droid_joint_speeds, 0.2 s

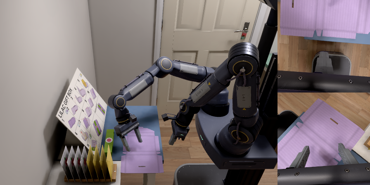R joints -15 78 29 43 -18 80 -99, 528 139 50, -35 35 -87, 71 70 0, 70. L joints -38 23 -20 136 -51 20 65, 348 131 56, 26 0 -97, -1 -100 0, 0. Torso joints 471. Base. Camera 531 928 880, -2 -83 -56, -100 2 1

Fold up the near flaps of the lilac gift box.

[0.05, 0.17, -0.04, -0.02, -0.04, -0.10, -0.12, 0.36, -0.09, 0.15, -0.14, 0.03, -0.16, -0.17, 0.19, 1.00, 0.001, 0.000, 0.000, 0.00]
